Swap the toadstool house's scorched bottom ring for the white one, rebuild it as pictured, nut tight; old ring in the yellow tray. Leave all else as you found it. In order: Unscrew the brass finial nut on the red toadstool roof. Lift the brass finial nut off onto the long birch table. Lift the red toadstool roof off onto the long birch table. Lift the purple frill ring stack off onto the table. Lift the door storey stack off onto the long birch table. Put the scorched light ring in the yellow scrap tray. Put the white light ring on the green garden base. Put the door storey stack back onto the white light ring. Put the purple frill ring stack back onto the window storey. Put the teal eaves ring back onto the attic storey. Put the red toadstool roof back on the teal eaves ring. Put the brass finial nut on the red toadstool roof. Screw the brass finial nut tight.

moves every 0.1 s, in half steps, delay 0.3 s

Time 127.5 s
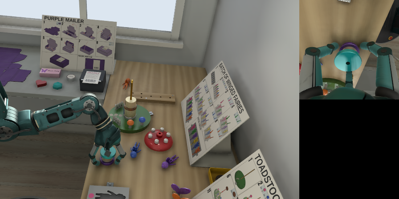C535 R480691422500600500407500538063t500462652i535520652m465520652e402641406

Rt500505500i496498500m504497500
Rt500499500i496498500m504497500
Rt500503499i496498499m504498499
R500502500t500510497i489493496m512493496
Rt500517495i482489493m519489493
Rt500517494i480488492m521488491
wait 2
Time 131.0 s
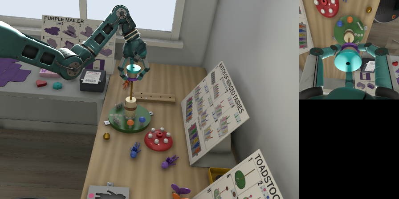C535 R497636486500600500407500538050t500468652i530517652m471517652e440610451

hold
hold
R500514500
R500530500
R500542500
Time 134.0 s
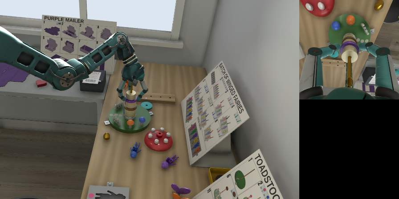C535 R497657486500600500407500537061t500462652i534520652m466519652e437616447

R505428493
R514454486
R531492469500498500500
R547528454500494500500
R558552442500492500500
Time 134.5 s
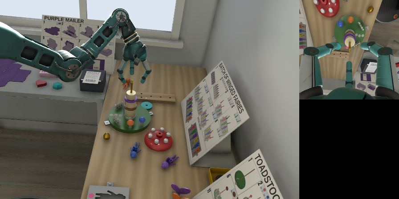C535 R498635485500600500407500537069t500457652i537521652m463522652e442609450

R565562437500492500500
R568564434500492500500
R568564434500494500500
R568562434502494499500
R565560437500492497500
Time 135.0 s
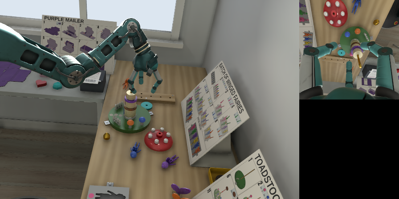C535 R510643473500600500405500533069t500457652i537521652m463522652e446612442

R552550447500494497500
R539536463502496499500
R522518479
R506506495
hold
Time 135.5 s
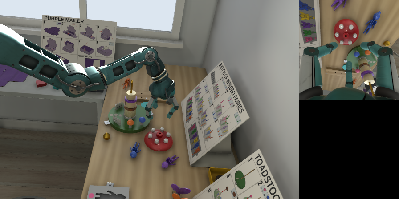C535 R528660455499600500404499526069t500457652i537521652m463522652e453612430

hold
R500526500499502498500t500502500i499499500m502499500
R502556499499506498500t500508500i494496500m507496500
R502582499500508500500t500512500i490494500m510494500
R503588500500508500500t500512500i490494500m510494500
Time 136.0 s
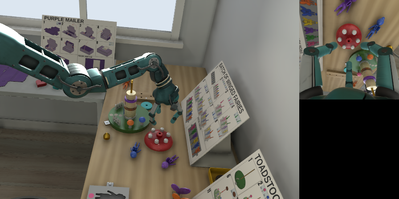C535 R530662453500600501403500526069t500457652i537521652m463522652e453612430

R502570499500506500500t500505500i496498500m504498500
R501542502t500505498i494497498m506496498
R500520500t500502500i499499500m502499500
Rt500503501i497498501m503498501
Rt500502501m502499501
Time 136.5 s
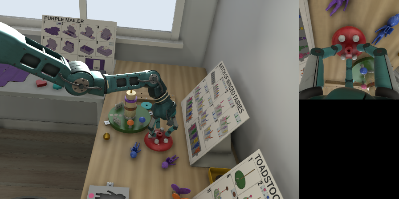C535 R530681453499600500405499532045t500470652i527515652m473516652e455609431

Rt500505498i493496497m508496497
Rt500503500i498499500m502499500
Rt500504501i497498501m503498501
hold
Rt500505500i496498500m504498500
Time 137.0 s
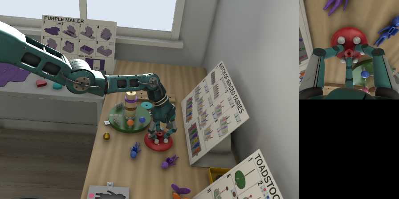C535 R530683453500600500405500532031t500476651i521512651m480512651e455609431

Rt500506500i495497500m505497500
Rt500506500i495497500m505497500
Rt500500499i495497500m500500499
Rt500510495i488493493m513493493
Rt500520490i477487485m524486485
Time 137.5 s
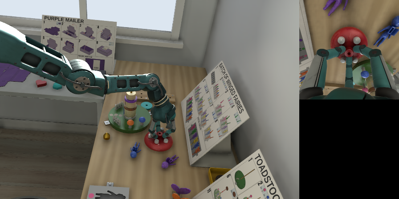C535 R530683453500600500405500532023t500481653i517510653m482510653e455609431

Rt500521490i478487485m525486485
Rt500519490
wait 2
R501488502
R501474502
R500454500t500519490i476487484m525485484
R497438500
